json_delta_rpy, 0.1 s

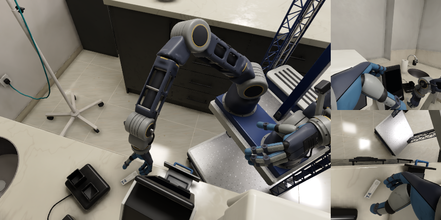R 769 -50 960, 72 10 -69, -68 29 -67, 57, tips 13 5 105, 18 74 105, 3 74 105, -10 75 102. L 509 136 1293, 51 -66 -54, -84 -50 -19, 81, tips 13 10 103, 18 -89 104, 3 -89 105, -11 -90 102. Camera 802 239 1722, -27 -51 -82, -89 45 2

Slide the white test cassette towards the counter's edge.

{"right": {"position": {"x": 3.6, "y": 0.2, "z": -0.4}}}
